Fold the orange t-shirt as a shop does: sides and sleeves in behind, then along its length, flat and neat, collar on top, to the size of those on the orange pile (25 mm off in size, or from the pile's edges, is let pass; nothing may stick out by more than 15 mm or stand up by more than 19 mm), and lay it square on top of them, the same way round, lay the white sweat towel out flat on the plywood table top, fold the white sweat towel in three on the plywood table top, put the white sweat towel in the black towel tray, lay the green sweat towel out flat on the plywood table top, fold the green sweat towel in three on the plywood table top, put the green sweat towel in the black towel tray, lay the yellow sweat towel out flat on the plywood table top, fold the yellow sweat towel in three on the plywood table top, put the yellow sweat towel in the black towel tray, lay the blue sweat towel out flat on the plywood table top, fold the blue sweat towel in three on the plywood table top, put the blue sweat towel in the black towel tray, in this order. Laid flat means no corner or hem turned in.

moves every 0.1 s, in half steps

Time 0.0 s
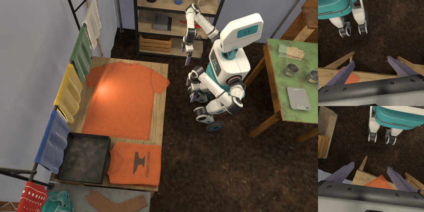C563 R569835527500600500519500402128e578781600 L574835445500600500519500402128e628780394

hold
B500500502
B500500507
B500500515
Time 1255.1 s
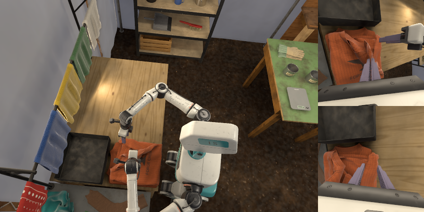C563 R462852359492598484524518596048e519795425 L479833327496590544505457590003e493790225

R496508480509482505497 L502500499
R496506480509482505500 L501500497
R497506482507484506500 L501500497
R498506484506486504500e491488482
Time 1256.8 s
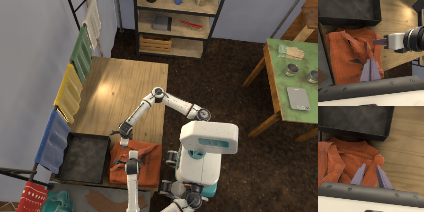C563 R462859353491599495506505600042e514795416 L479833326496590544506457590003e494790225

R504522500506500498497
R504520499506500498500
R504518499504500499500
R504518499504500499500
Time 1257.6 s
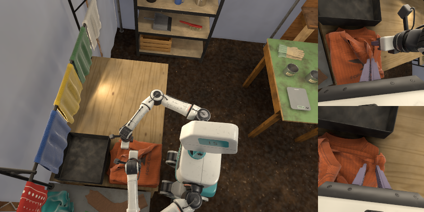C563 R463865353493600501506499600035e512797413 L479833326496590544506457590003e494790225

R500500500498500501503
R500500500
hold
R499500498500500500497
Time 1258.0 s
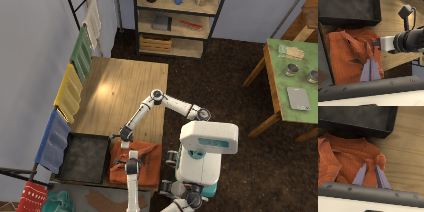C563 R463865353493600500506500600038e512797413 L479833326496590544506457590003e494790225

R500502496
R500502494499500498490
R500500494
R500500494500500500490
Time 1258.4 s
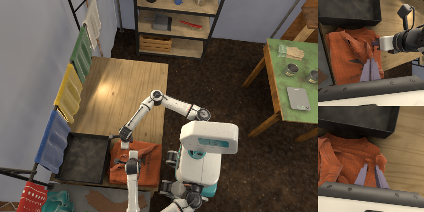C563 R463865351494600500506500600022e512798412 L479833326496590544505457590003e494790225

R500502494
R500502494500500500495
R500502494
R500500494500500500495
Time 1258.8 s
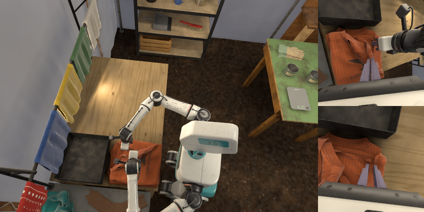C563 R463865350493600501506500600013e511797411 L479833326496590544506457590003e494790225

R500500494
R499502492498500501496
R499502492
R500502494500500500497
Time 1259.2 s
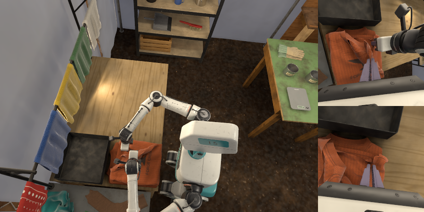C563 R463865349493600500506500600005e511798410 L479833326496590544506457590003e494790225

R500502494
R500502494
hold
hold
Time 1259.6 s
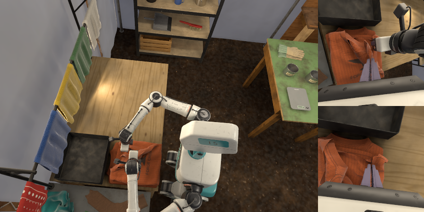C563 R463865348493600501506500600005e511797409 L479833326496590544506457590003e494790225

R500502500500500500490
R499502498
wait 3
R501502497
hold
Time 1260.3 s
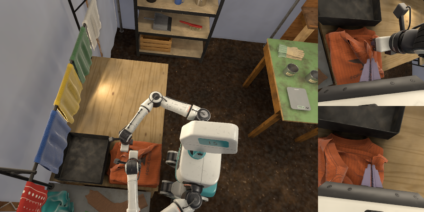C563 R463865348493600501506500600004e511797409 L479833326496590544506457590003e494790225

hold
R499500498
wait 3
R500496500497500499500
R499492498496500500500
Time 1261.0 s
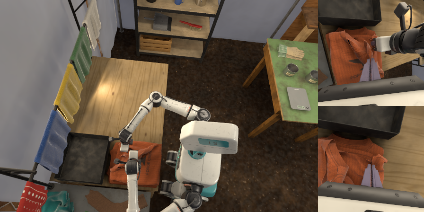C563 R463864347493600499506501600004e511797409 L479833326496590544506457590003e494790225

R499488496494500500500
R499484496494500500500
R499480496494500500500e506488510
R498480494492500501500 Le501502497
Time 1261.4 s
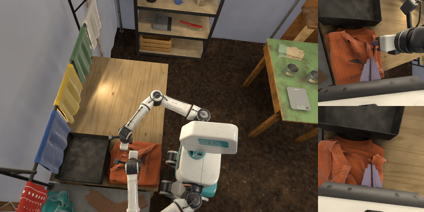C563 R463861346493600495506506600004e511796411 L479833326496590544505457590003e494790225

R496480495492500501500
R496480495491500499500
R498484494493500499500
R497484493494500500500
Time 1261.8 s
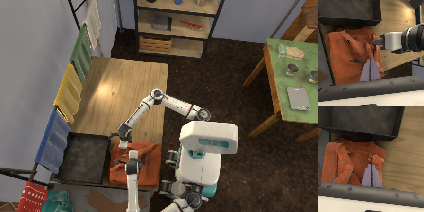C563 R462857345493599489506512599004e512795413 L479833326496590544506457590003e494790225

R497486493
R498488494496500500500
hold
R498498501498500501500
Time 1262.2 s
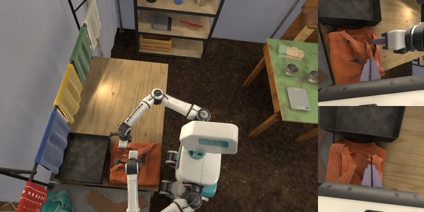C563 R462855344493599486506515599004e512794413 L479833326496590544506457590003e494790225

hold
R500500500
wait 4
R501506502503500501500
R502510506506500500500
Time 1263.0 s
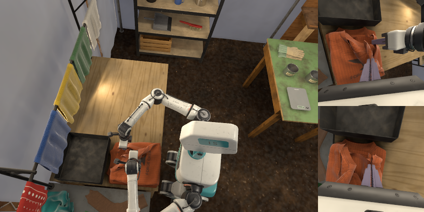C563 R462855345492599487506514599004e513795413 L479833326496590544506457590003e494790225

R503514507508500499500
R503516507508500499500
R503518507511500500500
R503518507511500500500
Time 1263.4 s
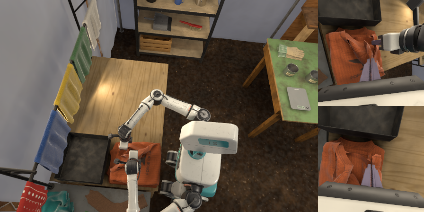C563 R462859346493600493506507600004e512795411 L479833326496590544506457590003e494790225

R503518507509500501500
R503520507506500500500
R502520506506500500500
R502518506
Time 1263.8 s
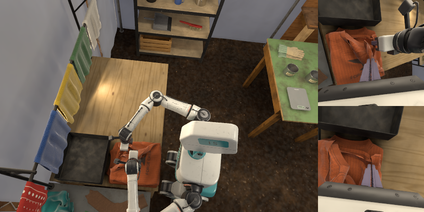C563 R463863348493600499506502600004e511796410 L479833326496590544506457590003e494790225

R501514504504500499500
R501512504
R501510502502500499500
hold
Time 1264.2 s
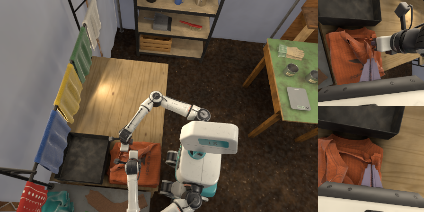C563 R463864348493600500506500600004e511797409 L479833326496590544506457590003e494790225

hold
R502510506502500499510
R503512507
R502512510
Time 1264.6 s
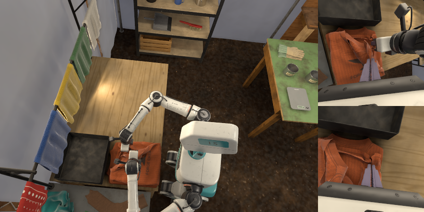C563 R463865348492600501506500600013e511797410 L479833326496590544506457590003e494790225

R503512512501502497516
R502506510
R502506510501500497506
R501506513
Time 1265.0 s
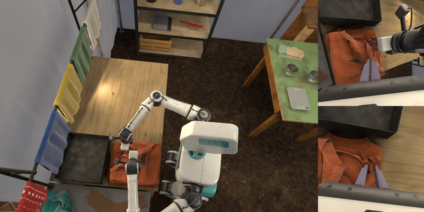C563 R463865350493600500506500600025e511797411 L479833326496590544506457590003e494790225

R501506513502500499507
R500506511
R500506511500500500506
R501506513
